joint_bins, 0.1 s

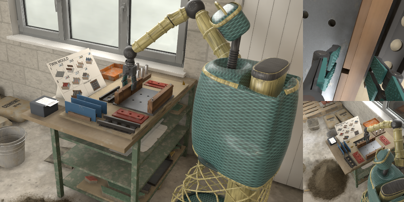R joints 134 13 27 97 -38 -49 -63, 776 -104 838, 0 0 -100, 98 20 0, 56. Torso joints 487. Base. Camera -481 1338 1654, 54 -72 -43, -79 -61 5

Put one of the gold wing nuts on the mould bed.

131 131 130 127 130 122 124 127 128 128 128 128
